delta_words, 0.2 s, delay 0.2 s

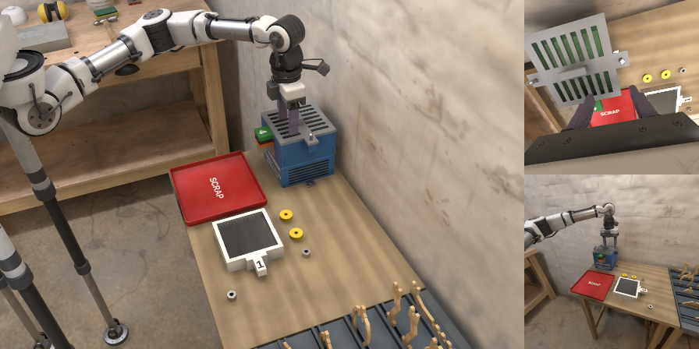R 25 668 974, 0 100 -1, 33 0 -94, 62. Base. Camera 865, -4 65 76, 100 6 0

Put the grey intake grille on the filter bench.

R right 25 down 6 away 67 tipaway 0 B500500500
